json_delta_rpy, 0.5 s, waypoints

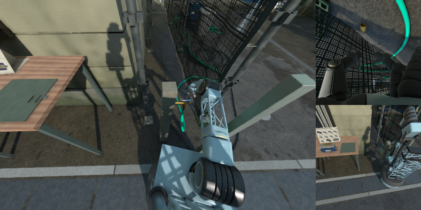R 1012 2 233, 46 -21 -86, 52 85 7, 37, tips 0 -31 176, 30 124 157, 0 29 178, -30 125 157. Base. Camera 10 220 1308, 56 13 -82, 23 -97 0

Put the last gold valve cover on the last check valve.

{"arm": {"position": {"x": 0.0, "y": 0.3, "z": -121.6}, "rotation": {"roll": 0.0, "pitch": -0.1, "yaw": 0.0}, "thumb": {"thumb_x": 0.0, "thumb_y": -0.4, "thumb_z": -0.1}, "index": {"index_x": 0.0, "index_y": 0.6, "index_z": -0.4}, "middle": {"middle_x": 0.0, "middle_y": -0.2, "middle_z": 0.0}, "ring": {"ring_x": 0.0, "ring_y": -0.3, "ring_z": 0.0}}}
